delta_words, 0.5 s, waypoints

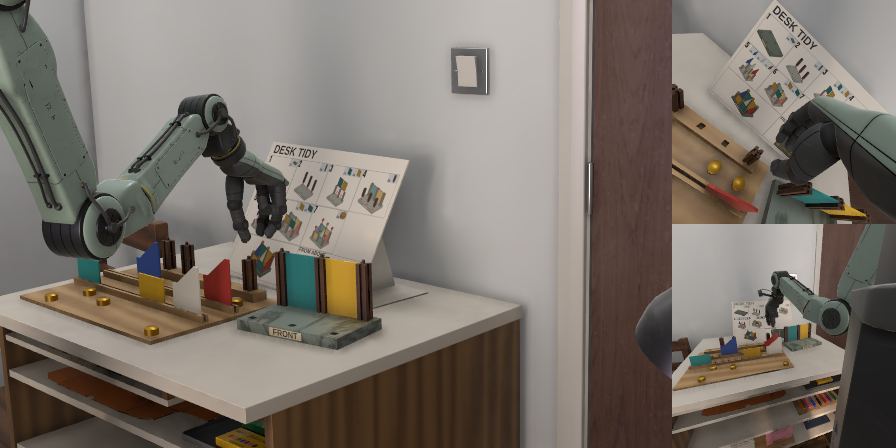R -167 435 1982, 1 100 0, 66 -1 75, 30, tips 19 32 149, 31 80 150, 8 81 150, -13 48 80. Base. Camera 581, -1 21 98, 100 4 0

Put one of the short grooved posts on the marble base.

R left 18 down 25 away 20 tipaway 0 close 1t500500500i500499500m500499500r500500500 B500500500
